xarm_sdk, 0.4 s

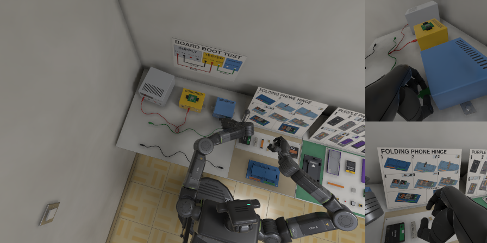R 523 -166 219, 25 43 -87, 87 -50 0, 9, tips 18 30 106, 18 64 108, 6 43 74, -10 40 66, -21 39 60. L 640 95 31, 34 7 -94, 9 -99 -4, 4, tips 17 -33 106, 18 -60 107, 7 -45 63, -10 -43 56, -22 -42 51. Base. Camera 191 282 1416, 25 7 -97, 28 -96 0
right.set_servo_cartesian([523.4, -166.0, 218.6, -179.8, -29.7, 59.9])
right.set_gripper_position(79)
right.move_thumb(17.5, 29.7, 105.9)
right.move_index(17.6, 64.2, 107.7)
right.move_middle(6.3, 43.0, 73.8)
right.move_ring(-10.2, 40.1, 66.1)
right.move_little(-21.3, 38.8, 59.7)
left.set_servo_cartesian([639.7, 95.2, 30.8, -177.8, -20.0, 4.6])
left.set_gripper_position(39)
left.move_thumb(16.5, -33.2, 106.2)
left.move_index(18.1, -59.7, 107.4)
left.move_middle(6.6, -45.5, 63.0)
left.move_ring(-9.8, -42.7, 55.6)
left.move_little(-21.7, -41.6, 50.9)
base.move(0.0, 0.0, 0.0)

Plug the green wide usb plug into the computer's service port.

right.set_servo_cartesian([524.1, -165.7, 218.2, -179.9, -29.6, 59.9])
right.set_gripper_position(82)
right.move_thumb(17.3, 29.6, 105.8)
right.move_index(17.7, 63.8, 107.6)
right.move_middle(6.3, 43.3, 73.5)
right.move_ring(-10.3, 40.8, 65.9)
right.move_little(-21.0, 38.7, 59.7)
left.set_servo_cartesian([644.8, 97.9, 31.4, -178.2, -20.2, -6.7])
left.set_gripper_position(0)
left.move_thumb(20.6, -52.1, 95.0)
left.move_index(23.1, -39.9, 93.7)
left.move_middle(6.6, -45.4, 63.1)
left.move_ring(-9.9, -43.0, 55.3)
left.move_little(-21.4, -41.7, 50.9)
base.move(0.1, 0.0, 0.0)
